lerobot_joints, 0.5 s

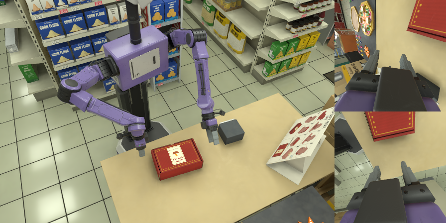R joints 131 51 39 106 -46 -81 -9, 496 -277 1002, 0 0 -100, 95 -31 0, 60. L joints 129 -6 16 89 40 8 -142, 674 66 988, 67 -22 -71, -67 21 -71, 60. Torso joints 796. Base. Camera 1180 -575 2181, -53 36 -77, 58 82 -1
{"right_j1.pos": 130.7, "right_j2.pos": 50.5, "right_j3.pos": 39.4, "right_j4.pos": 105.5, "right_j5.pos": -46.3, "right_j6.pos": -80.9, "right_j7.pos": -9.2, "right_grip.pos": 64, "left_j1.pos": 128.7, "left_j2.pos": -5.7, "left_j3.pos": 16.5, "left_j4.pos": 88.7, "left_j5.pos": 40.2, "left_j6.pos": 7.6, "left_j7.pos": -142.3, "left_grip.pos": 64, "t1.pos": 795.7, "forward.pos": 0.0, "left.pos": 0.0, "turn_left.pos": 0.0}

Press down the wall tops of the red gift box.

{"done": true}
